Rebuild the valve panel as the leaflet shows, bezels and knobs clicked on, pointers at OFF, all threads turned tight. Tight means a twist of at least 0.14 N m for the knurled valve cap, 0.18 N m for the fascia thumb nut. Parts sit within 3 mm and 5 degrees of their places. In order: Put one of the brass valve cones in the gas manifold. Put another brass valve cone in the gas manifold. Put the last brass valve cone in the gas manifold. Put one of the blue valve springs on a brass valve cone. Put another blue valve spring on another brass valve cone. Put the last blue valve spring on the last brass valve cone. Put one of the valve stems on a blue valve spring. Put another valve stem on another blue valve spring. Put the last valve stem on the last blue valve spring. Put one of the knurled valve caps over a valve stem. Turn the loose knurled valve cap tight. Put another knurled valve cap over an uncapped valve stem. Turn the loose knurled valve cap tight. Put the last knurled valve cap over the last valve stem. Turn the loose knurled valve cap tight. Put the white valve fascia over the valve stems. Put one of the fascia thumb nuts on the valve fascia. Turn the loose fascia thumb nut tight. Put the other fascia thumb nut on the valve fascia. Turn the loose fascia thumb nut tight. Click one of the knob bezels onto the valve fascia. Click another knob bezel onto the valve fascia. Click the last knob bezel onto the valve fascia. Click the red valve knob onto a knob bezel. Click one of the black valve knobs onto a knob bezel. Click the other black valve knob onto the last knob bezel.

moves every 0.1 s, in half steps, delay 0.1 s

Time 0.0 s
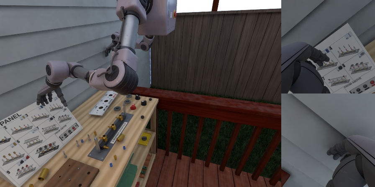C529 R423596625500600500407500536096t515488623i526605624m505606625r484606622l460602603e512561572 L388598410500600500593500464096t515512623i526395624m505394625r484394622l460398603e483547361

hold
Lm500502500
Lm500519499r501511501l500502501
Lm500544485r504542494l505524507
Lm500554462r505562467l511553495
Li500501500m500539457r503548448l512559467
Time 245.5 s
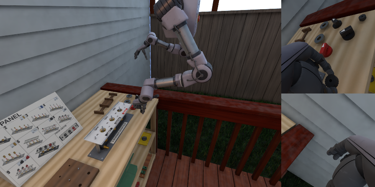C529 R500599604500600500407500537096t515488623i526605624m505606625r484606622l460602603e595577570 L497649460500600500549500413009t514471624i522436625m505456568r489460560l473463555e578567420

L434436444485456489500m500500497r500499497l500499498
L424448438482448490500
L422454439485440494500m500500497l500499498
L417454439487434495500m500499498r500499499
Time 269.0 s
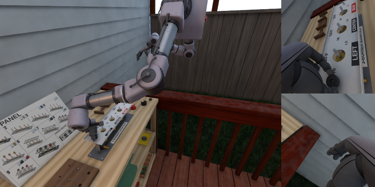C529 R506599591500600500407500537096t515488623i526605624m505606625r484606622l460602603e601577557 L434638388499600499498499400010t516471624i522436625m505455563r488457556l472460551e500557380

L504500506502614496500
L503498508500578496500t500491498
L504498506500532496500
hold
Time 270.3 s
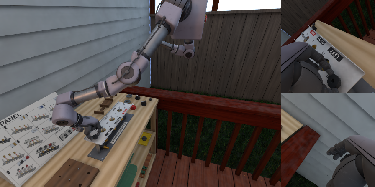C529 R505599591500600500407500537096t515488623i526605624m505606625r484606622l460602603e601577557 L435638389500600500448500415014t515474625i522434625m505455563r488457556l472460551e488557393

L500500494500384500500t500503500m500500501
L502498496500380500500i500499500m500501505r500502505l500501504
L501498498501386503500i500499500m500502507r500501505
L502500496501392503500m500501507r500501505l500501505
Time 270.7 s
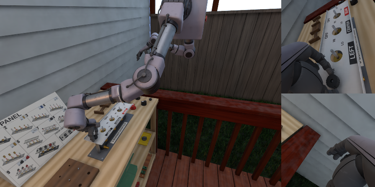C529 R506599591500600500407500537096t515488623i526605624m505606625r484606622l460602603e601577558 L434638388501600498518498402018t515476624i522432625m505455565r488458557l472460552e507556374

L501500498501402503500m500500506r500501505l500501504
L501500498501410503500r500501505l500501504
L501500498500416504500i500499501
L501500498498418504500m500500501
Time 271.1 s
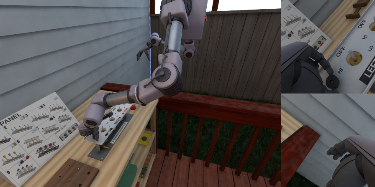C529 R506599591500600500407500537096t515488623i526605624m505606625r484606622l460602603e601577557 L435638388502600500582498443018t515477624i522431625m505456573r489460565l473462559e527554366

L502498501498420504500
L500498500498418504500
L503500499499406502500
L503502499497392501500
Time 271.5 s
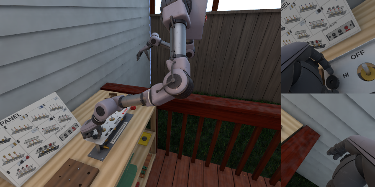C529 R506599591500600500407500537096t515488623i526605624m505606625r484606622l460602603e601577557 L435638387501600500600499496018t515477624i522430626m505456574r489460566l473462559e535563373

L502500501497382501500
L502500501497382503500
L502498501496378500500
L502500501496378498500
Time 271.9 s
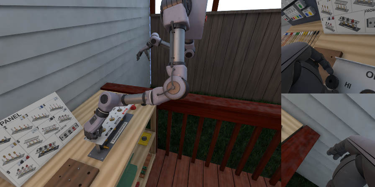C529 R506599591500600500407500537096t515488623i526605624m505606625r484606622l460602603e601577557 L436638387500600501572499570018t515477624i522430626m505456574r489460566l473462559e532575392

L500498504496380498500
L501498503496380498500
L502498505496382498500
L500498504496380498500
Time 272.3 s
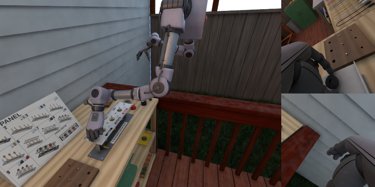C529 R506599591500600500407500537096t515488623i526605624m505606625r484606622l460602603e601577557 L437638388499600501495499600018t515477624i522430626m505456574r489460566l473462559e514577408

L500498504499384497500
L498498504499388497500
L499496502499424497500
L499496502499466497500
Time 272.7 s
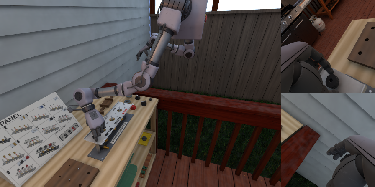C529 R505599591500600500407500537096t515488623i526605624m505606625r484606622l460602603e601577557 L436638389499600500426500567018t515477624i522430626m505456574r489460566l473462559e496571413

hold
hold
L500500500t500498500i500504500
L500500500500502500500t500495500i499507500
